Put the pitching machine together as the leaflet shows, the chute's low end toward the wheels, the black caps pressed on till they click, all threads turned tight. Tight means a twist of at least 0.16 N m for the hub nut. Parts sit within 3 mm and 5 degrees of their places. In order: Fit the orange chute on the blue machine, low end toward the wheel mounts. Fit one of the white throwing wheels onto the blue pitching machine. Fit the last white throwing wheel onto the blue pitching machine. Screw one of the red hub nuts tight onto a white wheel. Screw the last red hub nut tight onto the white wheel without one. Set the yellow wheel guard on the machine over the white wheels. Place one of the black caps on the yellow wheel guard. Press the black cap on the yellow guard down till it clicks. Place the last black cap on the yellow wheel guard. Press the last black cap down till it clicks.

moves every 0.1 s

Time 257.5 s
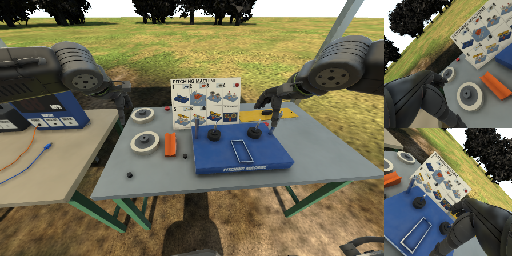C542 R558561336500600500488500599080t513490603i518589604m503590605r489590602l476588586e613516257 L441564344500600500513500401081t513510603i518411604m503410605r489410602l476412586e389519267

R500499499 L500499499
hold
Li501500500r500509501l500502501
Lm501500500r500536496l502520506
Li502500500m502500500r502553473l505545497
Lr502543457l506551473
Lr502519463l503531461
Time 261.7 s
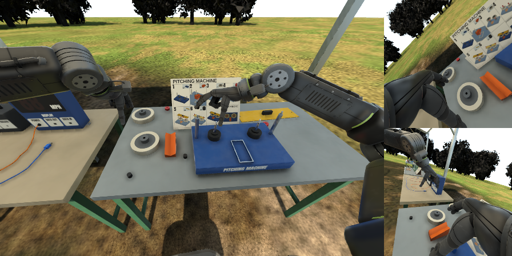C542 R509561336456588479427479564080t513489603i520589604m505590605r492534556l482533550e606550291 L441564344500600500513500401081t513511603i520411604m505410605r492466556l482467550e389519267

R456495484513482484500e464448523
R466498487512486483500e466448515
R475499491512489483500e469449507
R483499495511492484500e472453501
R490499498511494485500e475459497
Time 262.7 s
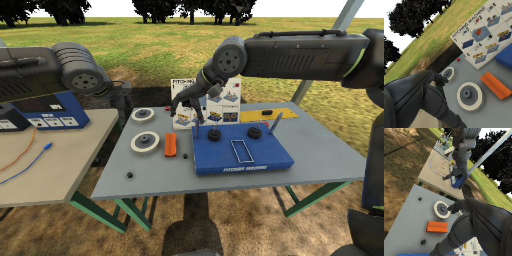C542 R495561333499600499408499539080t513489603i520589604m505590605r492534556l482533550e586516296 L442564344500600500513500401081t513511603i520411604m505410605r492466556l482467550e389519267

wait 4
R501499498
hold
hold
hold
R503494499t500505501i500492501m500495500e500496497 L502498500500502500500t500495501i500506501m500505500
R506490500 L504498501500505500500
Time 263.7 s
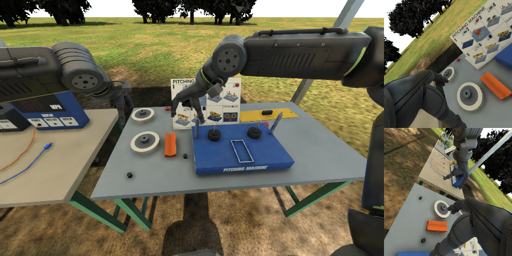C542 R495560332500600500408500539080t513491604i520587605m505588605r492534556l482533550e585515295 L442564344500600500512500401081t513509604i520413605m505412605r492466556l482467550e389519267

R516492501t500504501m500495500 L507504504500511500500t500495501m500505500
R525497503t500505500m500495500 L510511507500517500500t500494501i500502500m500501500
R526502503t500507501i500498500m500497500 L513518510500521500500t500499500i501500500m500502500
R520503502t500520501i500491501m500492500r500500498l500500498 L515521511501523500500i500499500m500501500
R511502500t500504500i500498500m500497500r500500499l500500499 L515523511501524500500i500499500
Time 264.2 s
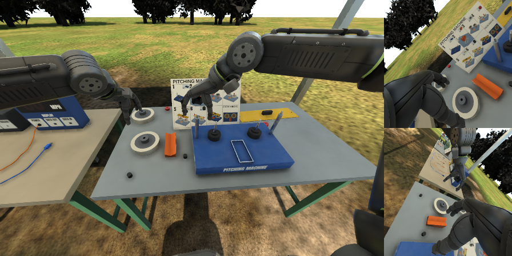C542 R503559334500600500408500539068t513499605i520580605m505582605r492534556l482533550e592518293 L445568347500600500491500400074t513503605i520417605m505416605r492466556l482467550e389523271

Rt500495499i500503500m500501500r500500501l501500500 L514524511501524499500
Rm500503500r500500501l500500501 L514525510500524499500
L514525511500524499500
L514525511500524500500
L514525511501524500500e508519517
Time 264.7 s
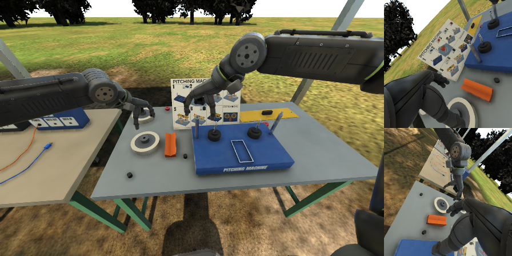C542 R504559334500600500408500539070t513498604i520581606m505581605r492534556l482533550e593518292 L452580352500600499452499412075t513504604i520417605m505417605r492466556l482467550e390532277

L515526510501524500500
L514526510501524500500
L514526511500524500500
L514526511500523499500
L515526511500524499500
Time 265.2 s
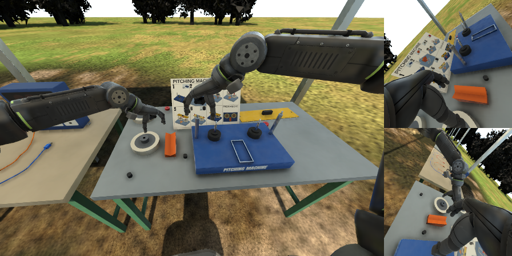C542 R504559334500600500408500539070t513498604i520581606m505581605r492534556l482533550e593518292 L459592358500600499424499435075t513504604i520417605m505417605r492466556l482467550e395542285

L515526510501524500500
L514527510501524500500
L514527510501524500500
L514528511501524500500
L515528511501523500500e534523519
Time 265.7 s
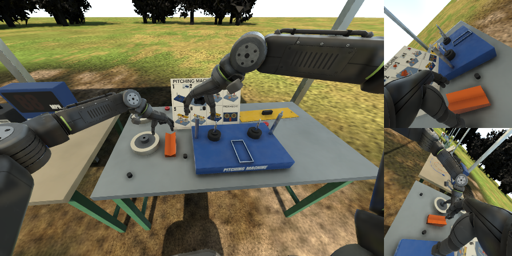C542 R504559333500600500408500539070t513498604i520581606m505581605r492534556l482533550e593518292 L465604363500600500406500467075t513504604i520417605m505417605r492466556l482467550e405554293

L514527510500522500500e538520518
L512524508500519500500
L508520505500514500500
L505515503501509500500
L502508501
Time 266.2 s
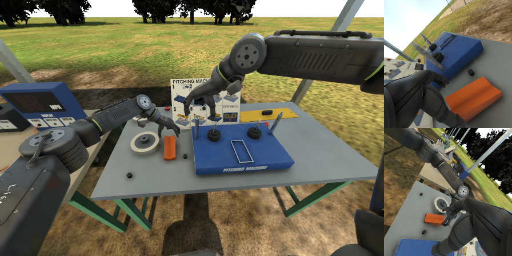C542 R504559333500600500408500539070t513498604i520581606m505581605r492534556l482533550e592518292 L470615366500600499400500492075t513504604i520417605m505417605r492466556l482467550e419562299

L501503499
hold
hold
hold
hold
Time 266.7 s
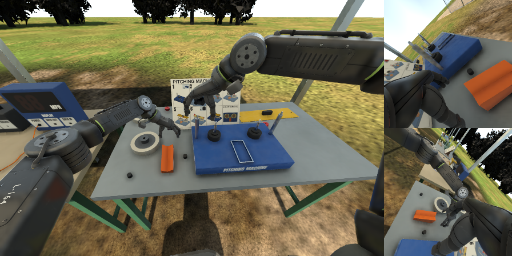C542 R504559333500600500408500539070t513498604i520581606m505581605r492534556l482533550e593518292 L470616367500600500400500493075t513504604i520417605m505417605r492466556l482467550e419563299

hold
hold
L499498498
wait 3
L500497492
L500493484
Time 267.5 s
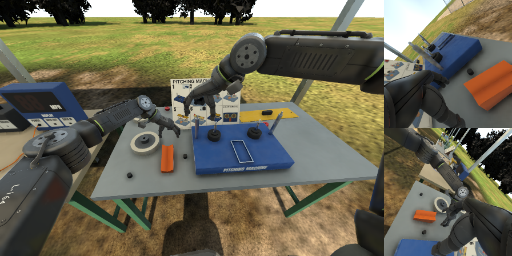C542 R504559333500600500408500539070t513498604i520581606m505581605r492534556l482533550e593518292 L470615366500600500400500493075t513504604i520417605m505417605r492466556l482467550e418563299

L499489469
L498488456e459489481
L498493449e459490479
L498500452e465495478
L498508466e479502486
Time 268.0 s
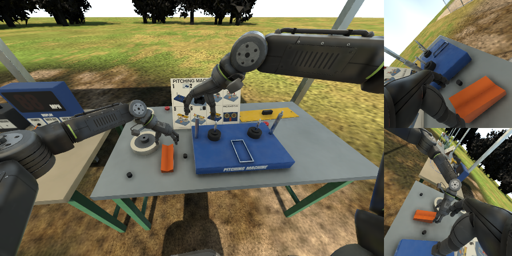C542 R504559333500600500408500539070t513498604i520581606m505581605r492534556l482533550e593518292 L469611349500600501400500493075t513504604i520417605m505417605r492466556l482467550e402558291

L499511482e490504492
L500510493
hold
hold
L500500498
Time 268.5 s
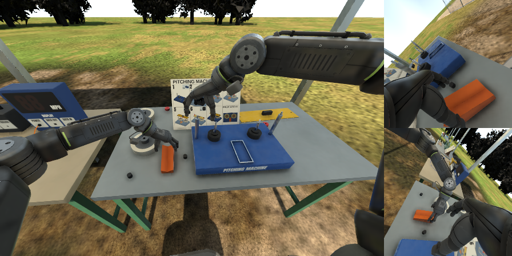C542 R504560333500600500408500539070t513498604i520581606m505581605r492534556l482533550e593519292 L469616345500600500400500493075t513504604i520417605m505417605r492466556l482467550e399560289

hold
hold
hold
L501508500t500494500i500505500m500505500
L501517500
L501526499i500505500m500505500
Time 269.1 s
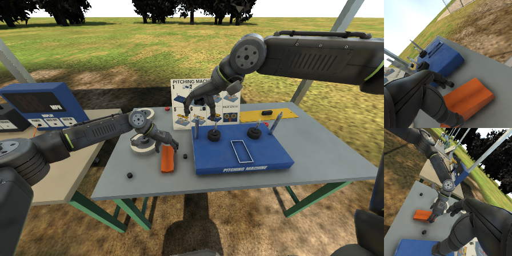C542 R504560334500600500408500539070t513498604i520581606m505581605r492534556l482533550e593519292 L469619345500600500400500494066t513499604i520421605m505421605r492466556l482467550e400561290

L500528499t500495500i500505500m500505500
L500525499500500500500t500495500i500505500m500505500
L500519499t500495500i500505500m500505500
L500511499t500495500i500505500m500505500
Lt500495500i500505500m500505500
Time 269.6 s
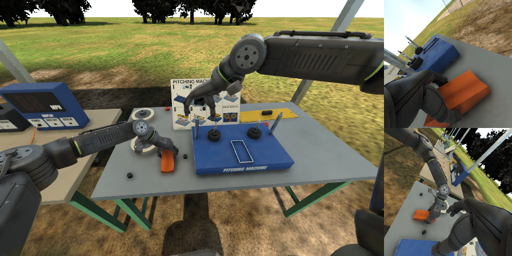C542 R504560333500600500408500539070t513498604i520581606m505581605r492534556l482533550e593519292 L469628345500600499400500494053t513493604i520428605m505428605r492466556l482467550e401567290

Lt500495500i500501500m500505500
Lt500494500i500502500m500502500
Lt501483498i499508499m500508498r500500498l500500498
Lt502472495i499514499m500513497
Lt502470494i499515499m500515497r500500497l501500498
L500499498t502469493i499517498m500516497l501500498
L500495496500502500500r500500498
L499490493500505500500r500500498l500500498e498494500
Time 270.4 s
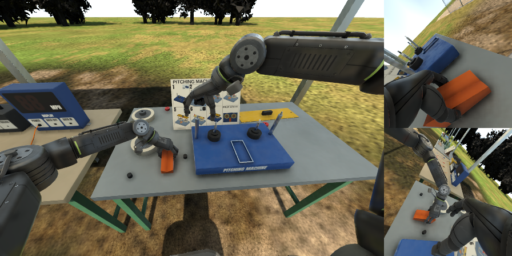C542 R504560334500600500408500539070t513498604i520581606m505581605r492534556l482533550e593519292 L469628345500600500400500494048t513491605i520430605m506430605r492467552l483467547e401567290

L498485488500511500500t502468492r500500498l500500498e496492498
L497483481500516500500e496492499
L496483476500520500500m499516496r500500498l500499498
L495485473500522500500
L495487472500523500500
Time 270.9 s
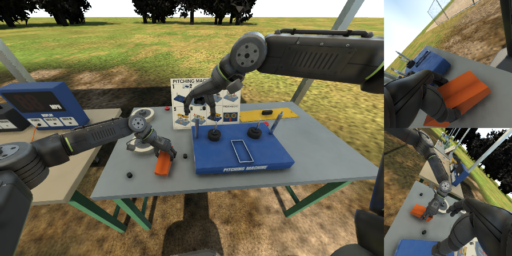C542 R504559334500600500408500539070t513498604i520581606m505581605r492534556l482533550e593518292 L468621337500600500402500517048t513491605i520430605m505430605r492467549l482466544e399563288

R500500499 L496488472500524500500t503469492r500499499l500499499
L496488473499523500500
L496488473499523500500e499494500
L496488473499523500500e499488500
L495489472500524500500r500499499l500499499e499479501
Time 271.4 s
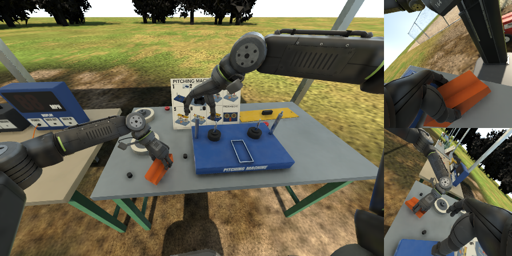C542 R504559334500600500408500539070t513498604i520581606m505581605r492534556l482533550e593518292 L466616326500600500413500550048t513491604i520430605m505430605r492466548l482466543e397561287

L495490472500524500500e501475503
Re498501501 L495490472500523500500e502473502
L496489473499523500500e505472503
L496490473499523500500r499499499e506473503
L496490473499523500500e508471503
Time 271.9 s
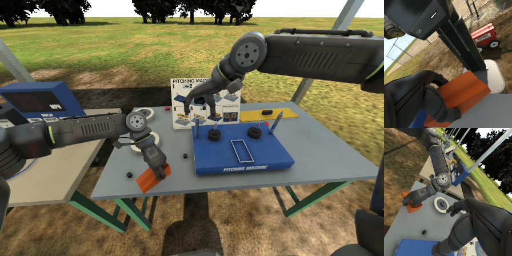C542 R504559334500600500408500539070t513498604i520581606m505581605r492534556l482533550e593518292 L464612314500600500436500577048t513491604i520430605m505430605r492465547l482465543e397549288

L495490472500523500500e508471502
L495490472500523500500e508473501
L495490472500523500500e507476500
L495490473500523500500e508478500
L495490473500523501500e510476500
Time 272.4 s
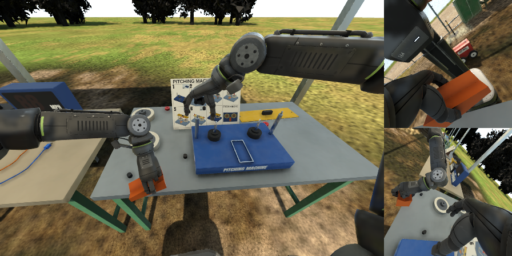C542 R504559334500600500408500539070t513498604i520581606m505581605r492534556l482533550e593518292 L462608302501600501467500594048t513491604i520430605m505430605r491464547l482465542e400538287

L495490473499523501500e510477500
L496490472499523500500e512475499
L496490472499523500500e510479499
L496490473500523500500e511478498
L495490473500523500500e512477497
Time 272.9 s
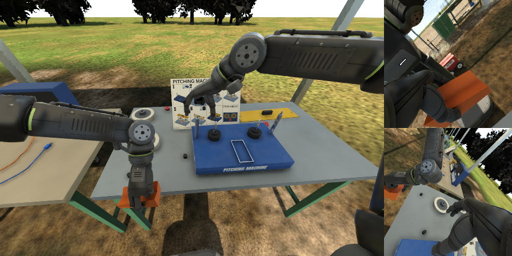C542 R504559334500600500408500539070t513498604i520581606m505581605r492534556l482533550e592518292 L459605291500600500502500600048t513491604i520430605m505430605r491464547l482465542e404528286

L495491473500523500500e515475496
L495490473500523500500e515475495
L496490473500523500500e514478496
L496491475500521500500e514479495
L496493478499518500500e515480495
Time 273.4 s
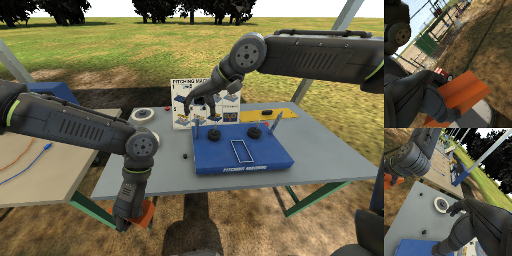C542 R504559334500600500408500539070t513498604i520581606m505581605r492534556l482533550e592518292 L457601279500600501536499593048t513491604i520430605m505430605r491464547l482465542e409517284

L497494483499514501500
L498495488500509501500
L499497494500505500500
L499499497
hold
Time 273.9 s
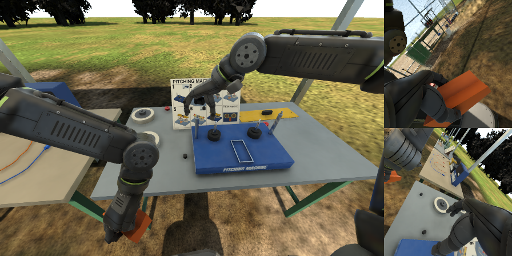C542 R504559334500600500408500539070t513498604i520581606m505581605r492534556l482533550e592518292 L456599275500600500549500587048t513491604i520430605m505430605r491464547l482465542e412512283

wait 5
L500500499
hold
hold
hold
L500499499 B501500498
B504499491
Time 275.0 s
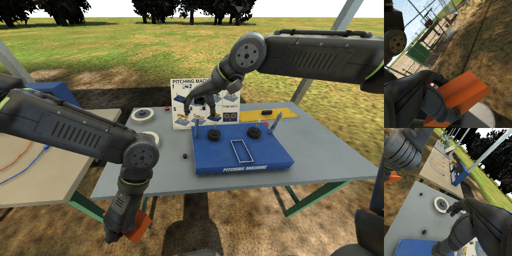C542 R504559334500600500408500539070t513498604i520581606m505581605r492534556l482533550e592518292 L457599275500600500548500588048t513491604i520430605m505430605r491464547l482465542e412513283

B509499482
B514498472
B518497462
B522496453
B525496445
